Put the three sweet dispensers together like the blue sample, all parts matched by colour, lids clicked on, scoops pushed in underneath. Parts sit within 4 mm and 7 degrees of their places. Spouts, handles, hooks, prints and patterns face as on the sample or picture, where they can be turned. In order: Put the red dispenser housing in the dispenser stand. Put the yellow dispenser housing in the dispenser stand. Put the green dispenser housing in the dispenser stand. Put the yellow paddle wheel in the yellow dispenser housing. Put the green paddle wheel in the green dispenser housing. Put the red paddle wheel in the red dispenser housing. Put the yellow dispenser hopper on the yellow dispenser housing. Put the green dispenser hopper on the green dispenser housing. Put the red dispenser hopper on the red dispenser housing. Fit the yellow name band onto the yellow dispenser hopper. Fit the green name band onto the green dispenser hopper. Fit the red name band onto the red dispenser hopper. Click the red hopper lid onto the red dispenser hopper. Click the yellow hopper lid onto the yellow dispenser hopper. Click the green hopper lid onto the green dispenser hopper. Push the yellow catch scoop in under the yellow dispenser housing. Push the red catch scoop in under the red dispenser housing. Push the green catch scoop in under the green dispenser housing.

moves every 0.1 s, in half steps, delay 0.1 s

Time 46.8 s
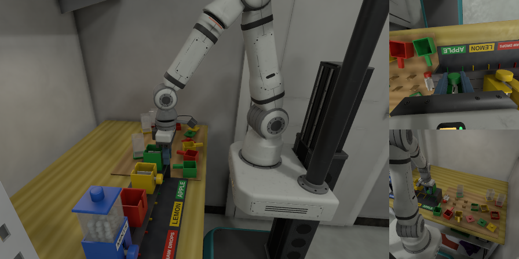C526 R479604399499600500493500400029e538475411

hold
hold
hold
hold
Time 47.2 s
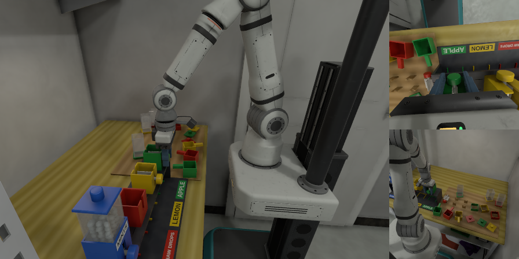C526 R479605398500600500493500400044e537475410

hold
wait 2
R500472500
R499442502
R500414508497500501500
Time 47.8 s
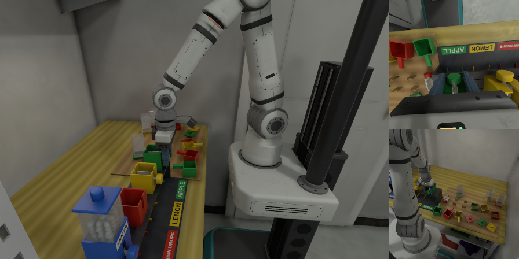C526 R479603398500600500493500400044e539474411

R497406518
R488424544494500500500
R480454571492500500500
R476502589490502499500
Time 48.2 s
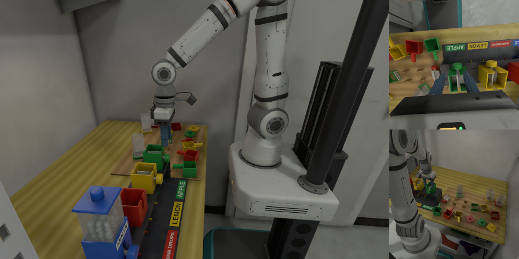C526 R478585403499600498493498400044e552471415

R479542588490502499500
R480572576492500500500
R483588560494500500500
R489598541496500501500
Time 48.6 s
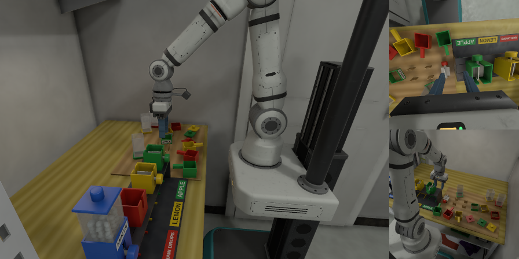C526 R473591421499600490492490401044e544473419

R496598526
R498580514
R500556506
R502528501
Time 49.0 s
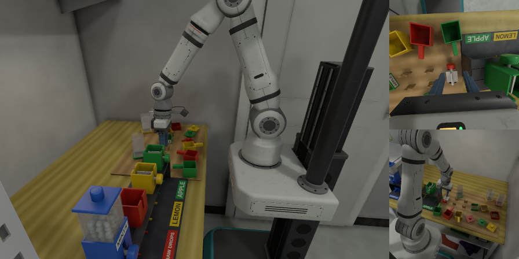C526 R472610427499599488492488401044e527479424

R500510500
R500500500
hold
hold
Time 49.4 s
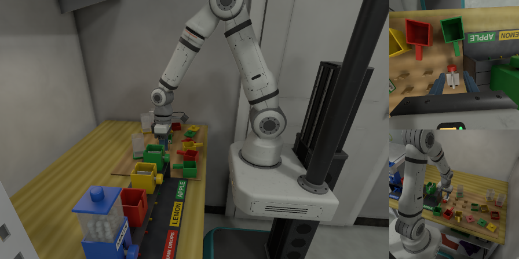C526 R472614427499599488492488401044e524480425

hold
R500520500498502499500
R501538498
R500546500
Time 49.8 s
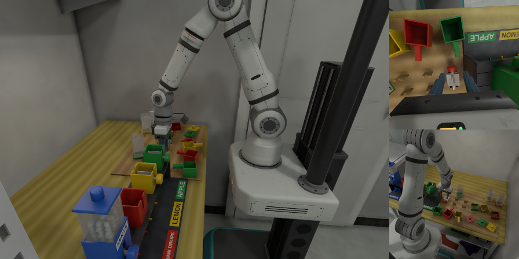C526 R472618427499599488491488401044e521482425

R498542499
R500538500
R501536498
R501534498
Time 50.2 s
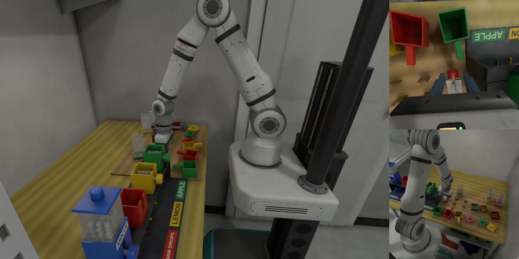C526 R472626427499599488491488401044e515485426

R500528500499500502492
R500520500
R502510501500500500492
R502504501500500500492
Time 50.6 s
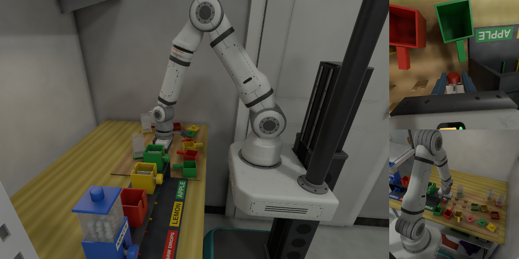C526 R472631427499599487491487401033e510488427

R500500500500500500492
hold
R500500500500500500492
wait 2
R500474500
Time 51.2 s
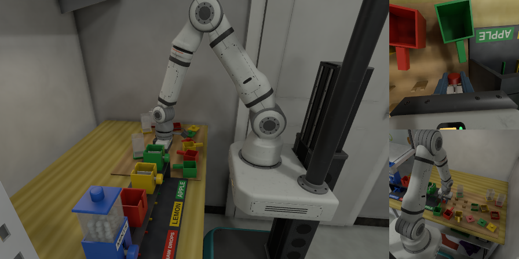C526 R472631427499599487492487401029e510489427

R500444500
R500414500
R500400500
R499392502
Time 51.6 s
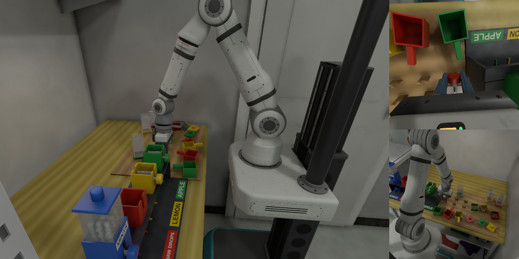C526 R472621427499599487491487401029e519483426

R500390500
R501392490
R500398473503500499500
R502412448
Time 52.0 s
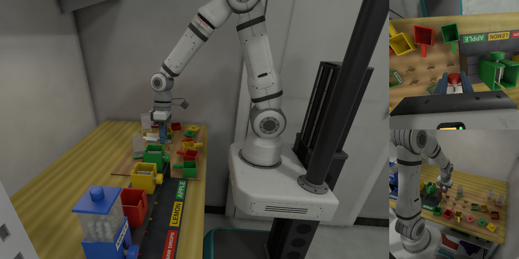C526 R472598426499599487491487401029e537475422

R503430425503500499500
R503458409503500497500
R503480398503498497500
R503496392503498497500
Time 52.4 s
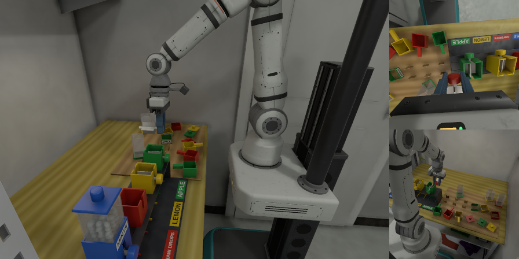C526 R473583412500600490491490401029e548472417

R503502390
R503506390503500499500
R503506390503500499500
R503506390503500497500
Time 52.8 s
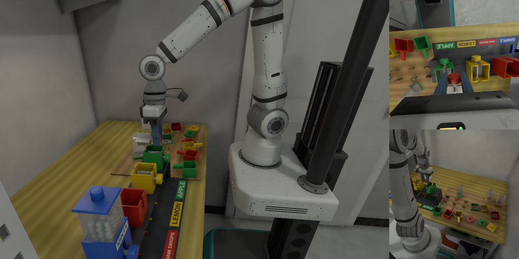C526 R473583386502600494492494401029e545473410

R503506392503498497500
R503506392503498499500
R504506392503500499500
R504506394503500499500
